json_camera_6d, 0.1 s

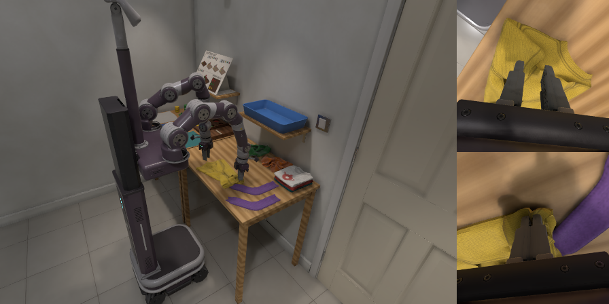R 74 161 1569, -7 87 49, 37 48 -80, 3. L -144 34 1659, -1 86 51, 43 -45 78, 26. Base. Camera 951, 2 -86 -50
{"right": {"position": [0.074, 0.161, 1.569], "rotation": [0.926, -0.129, 0.354, 0.370, 0.479, -0.796], "gripper": 0.003}, "left": {"position": [-0.144, 0.034, 1.659], "rotation": [-0.902, -0.226, 0.369, 0.433, -0.452, 0.780], "gripper": 0.026}, "base": [0.000, 0.000, 0.000]}

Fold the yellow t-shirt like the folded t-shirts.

{"right": {"position": [0.074, 0.161, 1.569], "rotation": [0.927, -0.129, 0.353, 0.370, 0.480, -0.795], "gripper": 0.000}, "left": {"position": [-0.143, 0.040, 1.659], "rotation": [-0.847, -0.275, 0.455, 0.532, -0.422, 0.734], "gripper": 0.026}, "base": [0.000, 0.000, 0.000]}
